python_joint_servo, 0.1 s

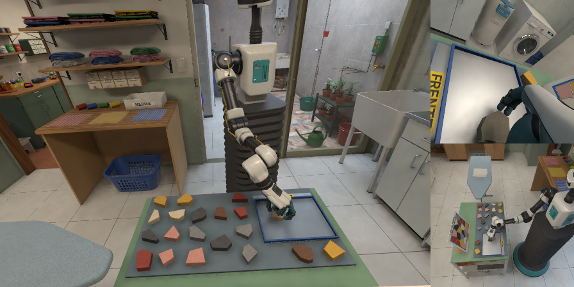R joints 29 -3 69 24 -71 -47, 568 -130 39, 0 0 -100, 70 71 0, 51, tips 15 13 125, 24 80 125, 6 79 125, -10 41 56, -22 41 51. Torso joints 454. Base. Camera 1044 -463 674, -85 17 -49, 23 97 -6
arm.servo_j([0.498, -0.050, 1.211, 0.414, -1.246, -0.820])
arm.gripper.move(0.051)
arm.move_thumb(0.015, 0.013, 0.125)
arm.move_index(0.024, 0.080, 0.125)
arm.move_middle(0.006, 0.079, 0.125)
arm.move_ring(-0.010, 0.041, 0.056)
arm.move_little(-0.022, 0.041, 0.051)
torso.move(0.454)
base.move(0.000, 0.000, 0.000)

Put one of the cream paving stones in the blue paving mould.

arm.gripper.move(0.058)
arm.move_thumb(0.015, 0.010, 0.125)
arm.move_index(0.024, 0.083, 0.125)
arm.move_middle(0.006, 0.083, 0.125)
arm.move_ring(-0.010, 0.040, 0.059)
arm.move_little(-0.021, 0.040, 0.054)
